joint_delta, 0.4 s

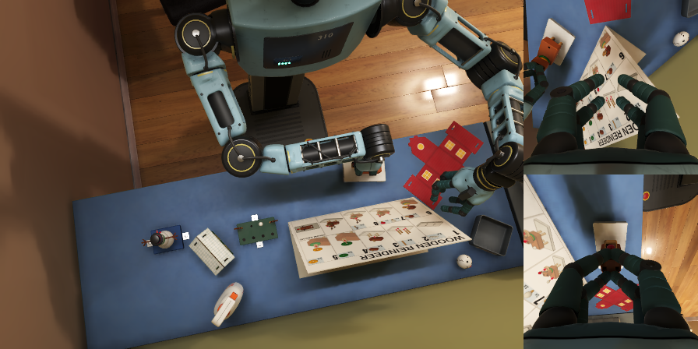R joints 72 -4 -83 87 70 -89 -81, 370 145 857, 3 13 -99, -98 18 0, 0, tips 19 -5 131, 19 6 131, -19 6 131, -19 -6 131. L joints 56 54 -35 98 -101 103 64, 515 284 971, 16 -22 -96, 86 51 3, 17, tips 18 17 131, 19 -16 131, -19 -17 131, -19 16 131. Torso joints 641. Base. Camera 529 -186 1869, -18 4 -98, 19 98 0

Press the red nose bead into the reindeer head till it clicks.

R511463493451514467492501t500508496i500488494m500489495r500512495 L501499500499500501500499i500500500m500500500r500501500 B500500500
